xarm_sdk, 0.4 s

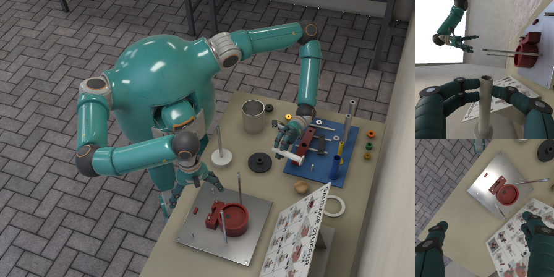R 502 -66 303, 0 0 -100, 0 100 0, 126, tips 0 -75 146, 12 74 147, -12 74 147. L 384 265 179, 57 -81 14, 5 -13 -99, 15, tips 0 18 129, 12 -14 130, -12 -14 130. Base. Camera 1247 -220 1463, -61 18 -77, 38 92 -10
right.set_servo_cartesian([502.1, -66.2, 303.4, -179.8, 0.1, -180.0])
right.set_gripper_position(850)
right.move_thumb(0.0, -74.9, 145.6)
right.move_index(11.5, 73.6, 146.7)
right.move_middle(-11.5, 73.6, 146.7)
left.set_servo_cartesian([384.5, 265.2, 179.5, -81.9, -1.8, -145.0])
left.set_gripper_position(102)
left.move_thumb(0.0, 17.9, 129.2)
left.move_index(11.5, -14.4, 130.2)
left.move_middle(-11.5, -14.2, 130.3)
base.move(0.0, 0.0, 0.0)

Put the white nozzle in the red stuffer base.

right.set_servo_cartesian([502.2, -66.3, 303.4, -179.8, 0.1, -180.0])
left.set_servo_cartesian([364.9, 212.8, 192.5, -82.4, 38.4, -161.5])
left.set_gripper_position(3)
left.move_thumb(0.0, 12.3, 126.1)
left.move_index(11.5, -9.8, 128.3)
left.move_middle(-11.5, -9.7, 128.4)
base.move(-0.2, 0.0, 0.0)
